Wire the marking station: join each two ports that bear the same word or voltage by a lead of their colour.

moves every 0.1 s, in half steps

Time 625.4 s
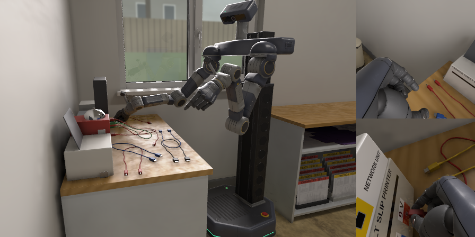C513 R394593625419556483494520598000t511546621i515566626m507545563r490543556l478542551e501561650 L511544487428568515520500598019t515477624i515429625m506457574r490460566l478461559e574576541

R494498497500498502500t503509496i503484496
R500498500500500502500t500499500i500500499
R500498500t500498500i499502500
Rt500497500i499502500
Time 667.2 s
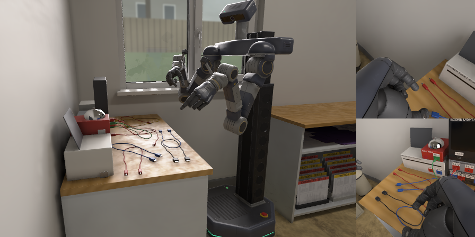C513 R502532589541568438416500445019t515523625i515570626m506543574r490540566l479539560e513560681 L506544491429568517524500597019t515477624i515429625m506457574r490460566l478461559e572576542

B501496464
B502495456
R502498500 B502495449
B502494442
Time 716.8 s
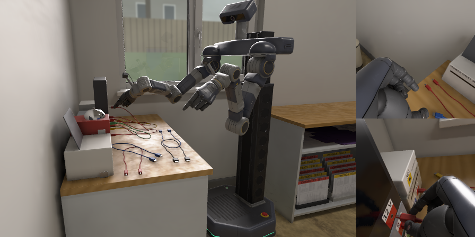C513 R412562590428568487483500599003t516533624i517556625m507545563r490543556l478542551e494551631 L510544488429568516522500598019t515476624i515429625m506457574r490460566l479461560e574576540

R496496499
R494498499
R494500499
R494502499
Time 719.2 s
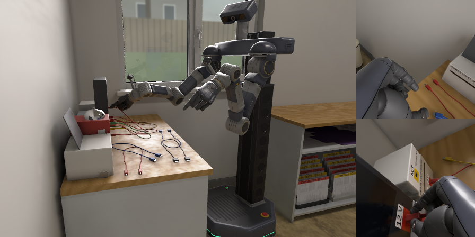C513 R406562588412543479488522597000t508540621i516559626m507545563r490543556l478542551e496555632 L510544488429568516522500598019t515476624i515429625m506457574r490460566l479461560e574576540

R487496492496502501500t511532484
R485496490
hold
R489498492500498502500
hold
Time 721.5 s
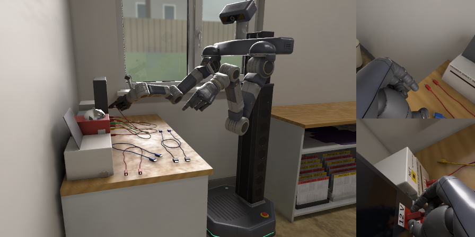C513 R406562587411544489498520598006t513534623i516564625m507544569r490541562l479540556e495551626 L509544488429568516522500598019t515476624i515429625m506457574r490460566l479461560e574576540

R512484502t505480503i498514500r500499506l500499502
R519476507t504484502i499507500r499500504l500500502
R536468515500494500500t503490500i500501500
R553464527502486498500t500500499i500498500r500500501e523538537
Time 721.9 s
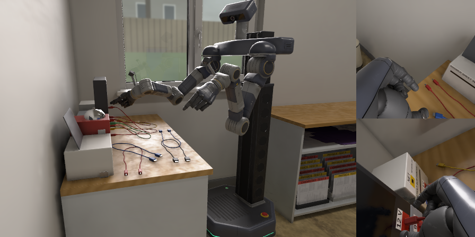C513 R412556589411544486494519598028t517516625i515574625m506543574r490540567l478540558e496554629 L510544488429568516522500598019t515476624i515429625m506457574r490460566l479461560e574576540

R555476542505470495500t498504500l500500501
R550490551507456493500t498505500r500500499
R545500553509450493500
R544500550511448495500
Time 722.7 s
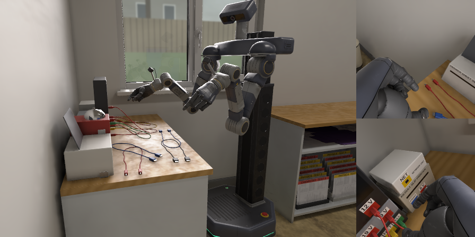C513 R433555608443555439431509572022t515521624i515573625m506543574r490540566l479540560e524575660 L510544488429568516522500598019t515476624i515429625m506457574r490460566l479461560e574576540

R542500548512448498500
R540500548512448498500
R542500546512446498500
R542500544512446500500
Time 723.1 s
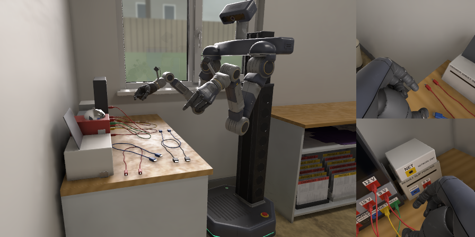C513 R443556618471562427409505540022t515521624i515573625m506543574r490540566l479540560e535577666 L510544488429568516522500598019t515476624i515429625m506457574r490460566l479461560e574576540

R543500542512446502500e517490541
R543500540510448503500e510486542
R538500535508456503500
R529500526508466503500
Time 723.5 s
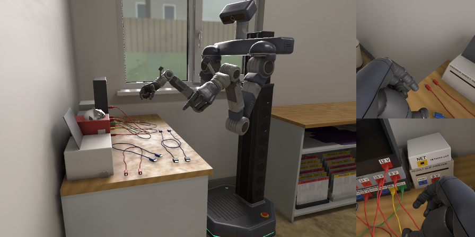C513 R452556626495567426400501507022t515521624i515573625m506543574r490540566l479540560e538575673 L510544488429568516522500598019t515476624i515429625m506457574r490460566l479461560e574576540

R520498517506476503500
R513498510502486500500
R507498505500492500500
hold
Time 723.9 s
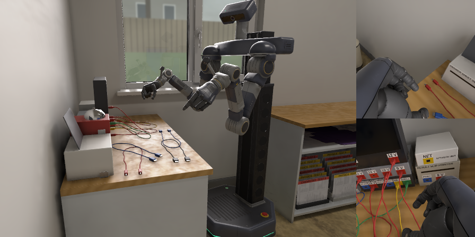C513 R454556628502568427400500497022t515521624i515573625m506543574r490540566l479540560e538574676 L509544488429568516522500598019t515476624i515429625m506457574r490460566l479461560e574576540

hold
R502500498
hold
B502504501
B505511502
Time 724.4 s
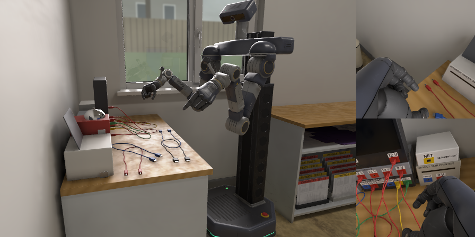C513 R454556627502568426400500497022t515521624i515573625m506543574r490540566l479540560e538574675 L510544487429568515522501598019t515476624i515429625m506457574r490460566l479461560e574576539

B508518504
B511526506
B514533507
B516539508
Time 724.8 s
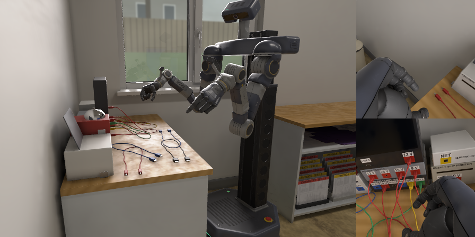C513 R455556611504568427400500495022t515521624i515573625m506543574r490540566l479540560e537574663 L513544472429568514520500598019t515476624i515429625m506457574r490460566l479461560e576576527

B519545510
B521550511
B523555512
B524558513
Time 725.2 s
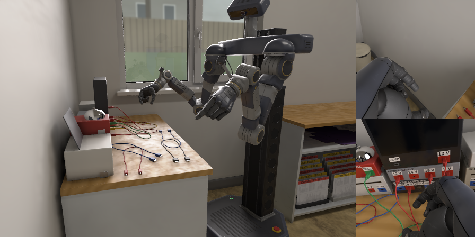C513 R457556581506568427400500492022t515521624i515573625m506543574r490540566l479540560e538574638 L520544445428568512516500599019t515476624i515429625m506457574r490460566l479461560e581576504

B526561514
B527563514
B527565514
B527565514
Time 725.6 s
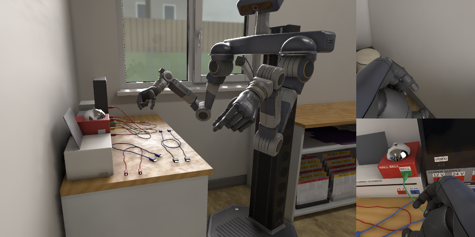C513 R461557545509568427401500487022t515521624i515573625m506543574r490540566l479540560e539574605 L530544411428568509512500599019t515476624i515429625m506457574r490460566l479461560e588576473

B527564514
B526562514
B525560514
B524557513
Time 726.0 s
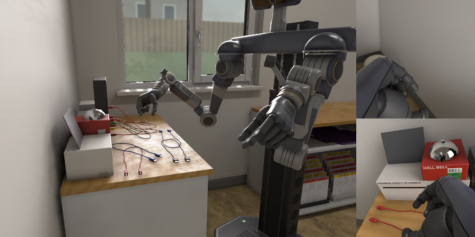C513 R467556510512568428401500483022t515521624i515573625m506543574r490540566l479540560e542574573 L541544379427568506508500600019t515476624i515429625m506457574r490460566l479461560e597576443

B522553511
B520548510
B518542509
B515536508
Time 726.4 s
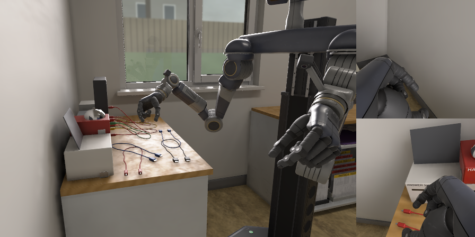C513 R472556484514568428402500480022t515521624i515573625m506543574r490540566l479540560e546574548 L550544355427568504505500600019t515476624i515429625m506457574r490460566l479461560e604576420

B512529507
B509522505
B507515503
B504508502
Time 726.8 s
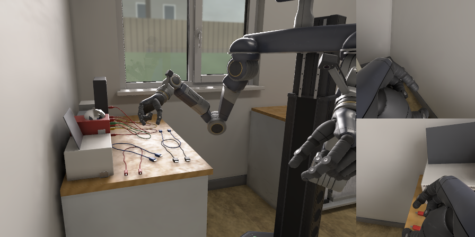C513 R475556473515568428402500479022t515521624i515573625m506543574r490540566l479540560e548574536 L555544345427568503504500600019t515476624i515429625m506457574r490460566l479461560e608576409

hold
hold
hold
hold
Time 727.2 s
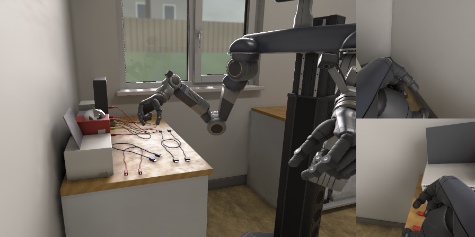C513 R474556473515568428402500479022t515521624i515573625m506543574r490540566l479540560e548574536 L554544346427568502504500600019t515476624i515429625m506457574r490460566l479461560e609576409

R502498498
hold
hold
hold
R503506510500496500500
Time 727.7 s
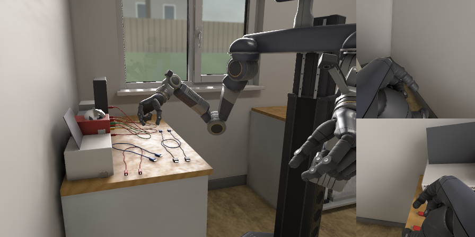C513 R474556473516568428402500479022t515521624i515573625m506543574r490540566l479540560e547574536 L554544345427568502504500600019t515476624i515429625m506457574r490460566l479461560e609576409

R503516523500490500500
R503532541500480500500
R502548559500468500500
R499564579500460500500
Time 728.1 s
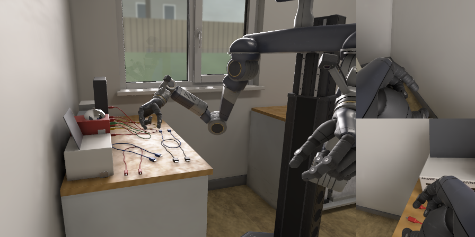C513 R475563481526568432407500464022t515521624i515573625m506543574r490540566l479540560e549574537 L554544345427568503504500600019t515476624i515429625m506457574r490460566l479461560e609576409

R500574591500454500500
R503578595500452502500
R504576589500454502500
R505570567502464502500
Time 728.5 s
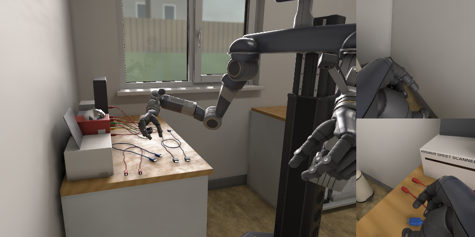C513 R476580502548568444424500435022t515521624i515573625m506543574r490540566l479540560e544568544 L554544346427568503504500600019t515476624i515429625m506457574r490460566l479461560e609576409

R507562541502476500500e479480517
R508548517502486500500
R508530503
R506514497
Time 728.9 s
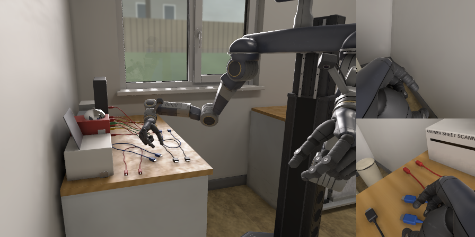C513 R477591507554568450433500426022t515521624i515573625m506543574r490540566l479540560e541566546 L554544346427568502504500600019t515476624i515429625m506457574r490460566l479461560e609576409

hold
hold
R499506492t500504500i500496500
R498516482t500505500i500495500
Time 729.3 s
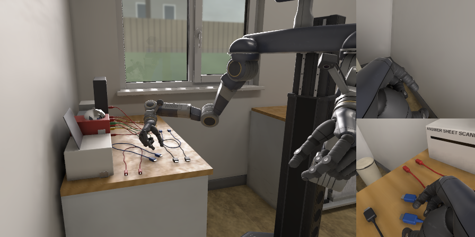C513 R477593506554568450432500426020t515523624i515571625m506543574r490540566l479540560e541566546 L554544346427568502504500600019t515476624i515429625m506457574r490460566l479461560e609576409

R501524480t500505500
R500526484t500504500i500495500
R501524490t500504500i500495500
R503520496t500504500i500495500
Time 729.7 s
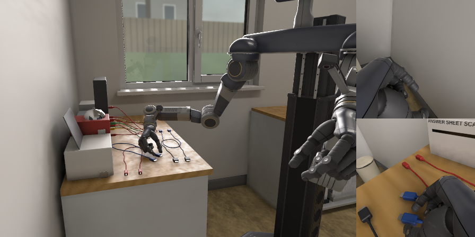C513 R477599503554568451433500426012t515528624i515566626m506543574r490540566l479540560e541568543 L554544346427568502504500600019t515476624i515429625m506457574r490460566l479461560e609576409

R502510498t500504500i500495500
Rt500504500i500495500
Rt499504500i500495500
Rt499505500i500494500
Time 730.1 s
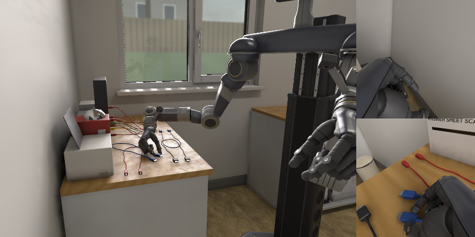C513 R477599503554568451432500426007t516531625i515561626m506543574r490540566l479540560e541568543 L554544346427568502504500600019t515476624i515429625m506457574r490460566l479461560e609576409

Rt500507498i501493498
Rt501519493i503482492m500500498r500500497l500500498
Rt502523491i504478490m501500497
R502498500t501515495i503486495l501500497
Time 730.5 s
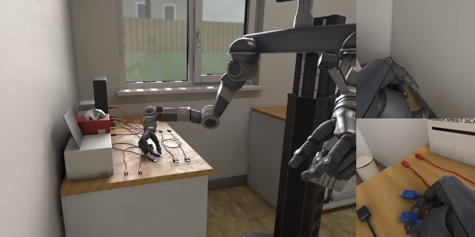C513 R477599503554568451432500426004t516532624i516560625m506544572r490540564l479540558e541568543 L554544346427568502504500600019t515476624i515429625m506457574r490460566l479461560e609576409

R502496500i502487495m500500497r500500497
Rm500500497l501501498
R502494500t501514495m500500497r500500497l500500498
R500486502
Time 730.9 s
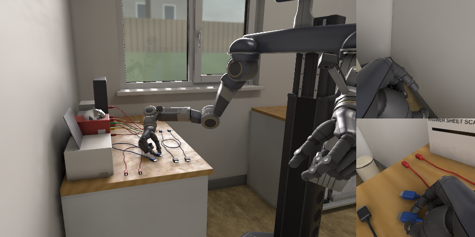C513 R477599503554568451432500426005t516532624i516560625m507544568r490540561l479540555e541568543 L554544346427568502504500600019t515476624i515429625m506457574r490460566l479461560e609576409

R500474502500502500500m500500497r500501497l500500498
R495448503500508500500
R493424505500514500500e506494515
R489402507500524500500t501514496m500500497r500501497l500501498e510494517
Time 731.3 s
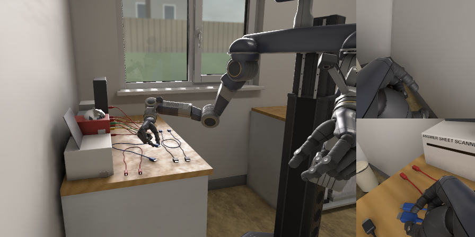C513 R475586504550568447427500432005t516532624i516560625m507544566r490541559l478540553e542567545 L554544346427568502504500600019t515476624i515429625m506457574r490460566l479461560e608576409

R485388508500534500500e510494514
R483380510500538500500e504492515
R485380508500538500500m500501499r500501499l500501499e498488518
R485384508498540500500t501517494i503484494e495484520
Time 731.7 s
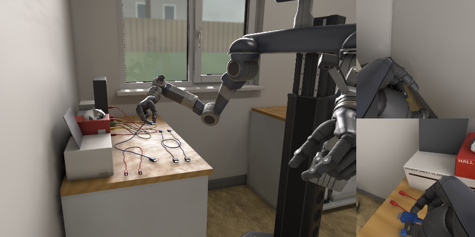C513 R470560505532569435410500456005t516532624i516560625m507544563r490542556l478542551e543565549 L554544346427568502504500600019t515476624i515429625m506457574r490460566l479461560e608576409

R486396510498542500500t502521493i504481493
R490432513498544500500t502524491i504478491
R496472514500548500500t503526489i504475488e518528470
R498494514500550500500t504528488i504471486e520546444
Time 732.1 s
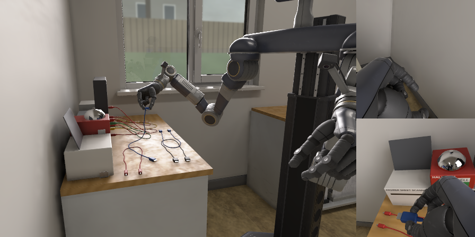C513 R467548508508569428401500489004t515534624i516560625m507545563r490542556l478542551e545566548 L554544346427568502504500600019t515476624i515429625m506457574r490460566l479461560e609576409

R498500512500552500500t504525490i504474488m500500499e519544438
R498500512500552500500t504528488i505471486e520536444
R498498512500550500500t504529487i506470486e522528455
R498498514500550500500t504526489i504473487e521522464
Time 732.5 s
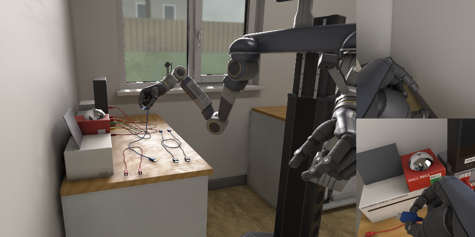C513 R465548511480568430404500528004t515534624i516560625m507545562r490542556l478542551e549574536 L554544345427568502504500600019t515476624i515429625m506457574r490460566l479461560e609576409

R498500514500550500500t504522491i503477490r500501499e520518468
R498500512500550500500t503514495i503484494m500501500l500500499
R499498510502550500500t502512496i502486495
R497500510502552500500
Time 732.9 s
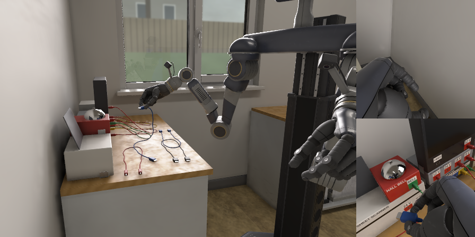C513 R463548514455569443421500562005t516533624i516560625m507545562r490543555l478542550e553577529 L554544345427568502504500600019t515476624i515429625m506457574r490460566l479461560e609576409

R492506511500552500500l501500500
R477530507500550500500
R458558500500548500500
R443580492500548500500t502517495i503483494
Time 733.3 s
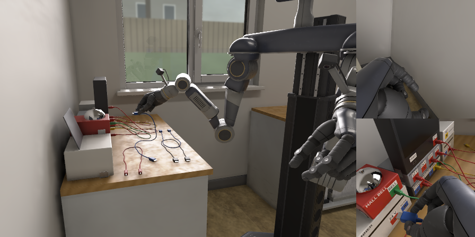C513 R455557515437568463449500586005t516532624i516560625m507546562r490543555l478542550e554580523 L554544345427568502504500600019t515476624i515429625m506457574r490460566l479461560e609576409

R437592491502546500500t502520493i503480492e492502487
R435598491502544500500t502523491i504477490e474496498
R434598495502542500500t503526489i505475488
R442598508500530502500t503529488i505472487
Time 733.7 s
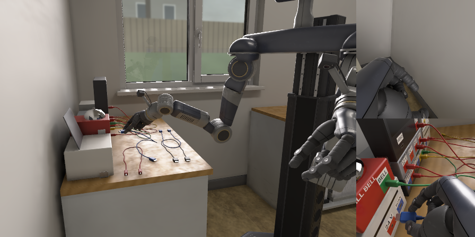C513 R440579514429569485478499598004t514534624i519560625m507546562r490543555l478542550e550579521 L554544345427568502504500600019t515476624i515429625m506457574r490460566l479461560e608576409

R454592526500516502500t505529487i501470485
R466566546
R472536557t506530487i505471486
R481516550498502500500
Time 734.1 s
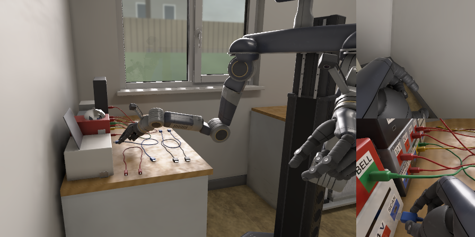C513 R432592524428568488482499598004t515533624i517560625m507546562r490543555l478542550e548578521 L554544346427568502504500600019t515476624i515429625m506457574r490460566l479461560e608576409

R490506531t505526489i504473488
Rt503525490i504475489
R501498504t502517495i502482494
Rt501514496i502485495
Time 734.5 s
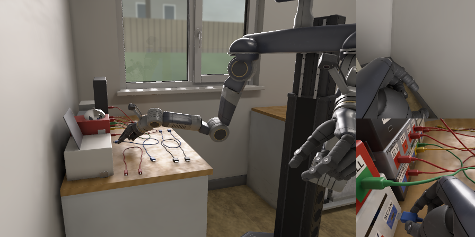C513 R431592526428568488483500599005t515533624i516560626m507546562r490543555l478542550e547578522 L554544345427568502504500600019t515476624i515429625m506457574r490460566l479461560e608576409

hold
Rt501516495i502484494
R498496498502498498500e493494509
R494496497505496497500
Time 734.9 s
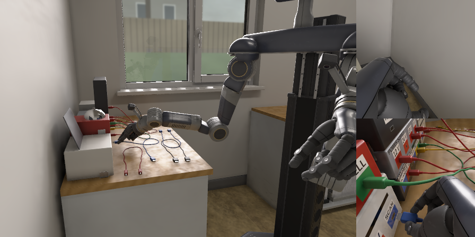C513 R431592526429569488482499598005t515532624i516560625m507546562r490543555l478542550e547578523 L554544345427568502504500600019t515476624i515429625m506457574r490460566l479461560e609576409

R494496497505496497500
R495498495
R494498497
R492500499
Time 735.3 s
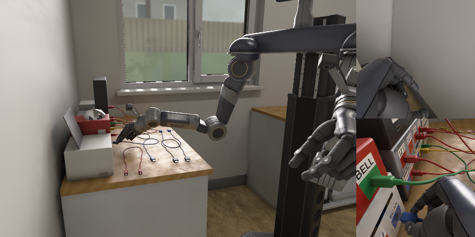C513 R429592525430570488481497598005t514532624i516560625m507546562r490543555l478542550e545577524 L554544345427568502504500600019t515476624i515429625m506457574r490460566l479461560e609576409

R494500499498502500500
R496498497496504499500
R495498495494506499500t503519494i503481493
R493500495492506499500t504522492i504478491r499500501
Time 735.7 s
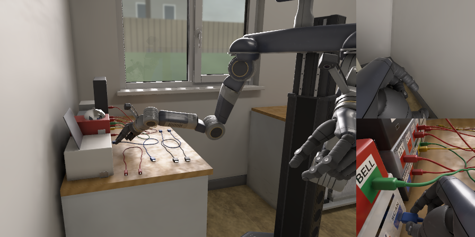C513 R428592525430570488484501599005t513533624i515560625m507546562r490543555l478542550e542576524 L555544346427568502504500600019t515476624i515429625m506457574r490460566l479461560e609576409

R493500495494506499500t505525490i505475489
R492500497496504499500t505528489i505472487
Rt506530487i506469485
Rt506531486i506468484
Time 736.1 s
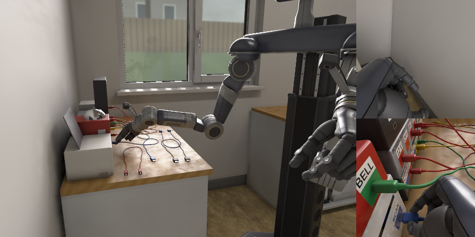C513 R428592525430571489487503599004t511534624i516560626m507546562r489543556l478542550e540575523 L555544346427568503504500600019t515476624i515429625m506457574r490460566l479461560e609576409

Rt507531486
hold
hold
R497498492t508532485i506466482
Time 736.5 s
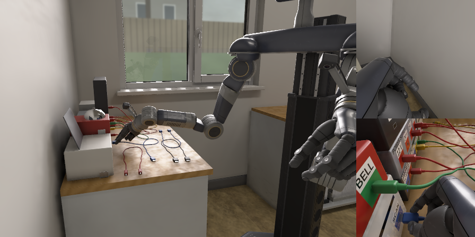C513 R428592526430571489488503599003t510535623i516560626m507546562r489543556l478542550e540575523 L554544346427568502504500600019t515476624i515429625m506457574r490460566l479461560e609576409

Rt508534484i506465481
R494496487500504502500
R492496485498508502500i507464481
R489498490492504499500
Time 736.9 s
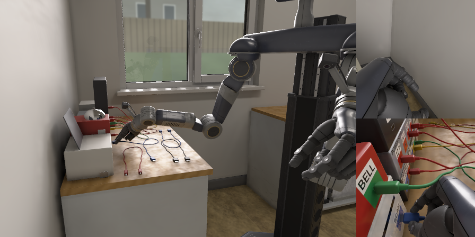C513 R427592525430571491492505600003t509536623i516561626m507546562r489543556l478542550e539575523 L555544346427568502504500600019t515476624i515429625m506457574r490460566l479461560e609576409

R487502494486498498500
R487498488492502501500
R488494482500510502500
R488496482498506502500
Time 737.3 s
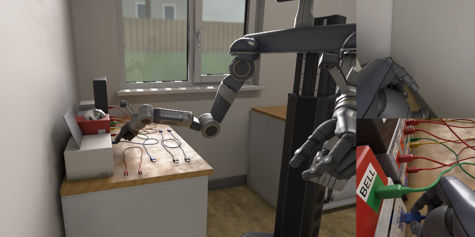C513 R427591525430571492498509600001t507537622i515562626m507546562r489543556l478542550e536573522 L555544346427568502504500600019t515476624i515429625m506457574r490460566l479461560e609576409

R485500488494498501500
hold
hold
hold
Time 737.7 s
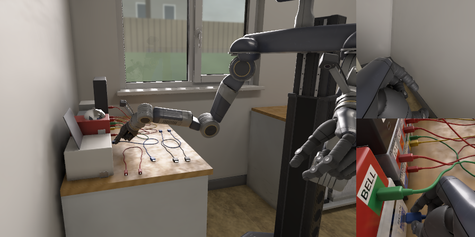C513 R426591525430571491498511599001t506538622i515562626m507546562r489543556l478542550e535573522 L555544346427568502504500600019t515476624i515429625m506457574r490460566l479461560e609576409

R488500486504500503500
R488500482506502503500
R485502488502496502500
R485504494498490502500
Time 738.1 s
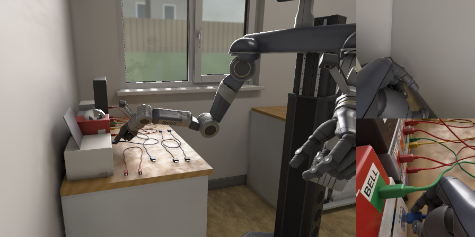C513 R426592525430571493499509600000t504539621i515562626m507546562r489543556l478542550e535573522 L555544346427568502504500600019t515476624i515429625m506457574r490460566l479461560e609576409

R487502488502496502500
R489498480507502505500
R486500482
R485502488500494502500t514528487
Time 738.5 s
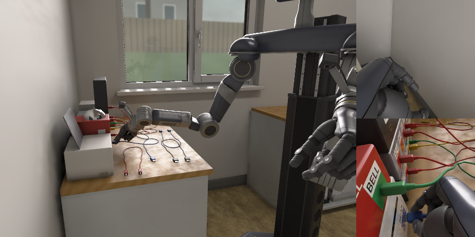C513 R426591524429570496500506600000t504540621i515563626m507546562r489543556l478542550e534573521 L555544346427568502504500600019t515476624i515429625m506457574r490460566l479461560e609576409

R485502490
hold
hold
R491500493500498500500
R496498497500500500500
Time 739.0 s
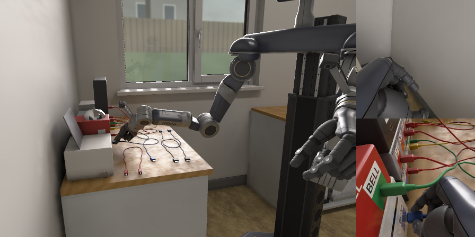C513 R426591524430571495500506600000t504540621i515563626m507546562r489543556l478542550e534573522 L555544346427568502504500600019t515476624i515429625m506457574r490460566l479461560e609576409

R498498500
R500500498
hold
hold
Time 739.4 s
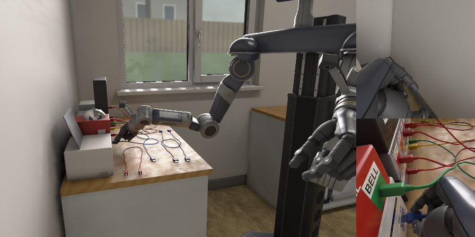C513 R426591524430571496500506600000t505539621i516563626m507546562r489543556l478542550e535573522 L554544345427568502503500600019t515476624i515429625m506457574r490460566l479461560e609576409

hold
hold
R500500498t513528488i507462481
R504500499
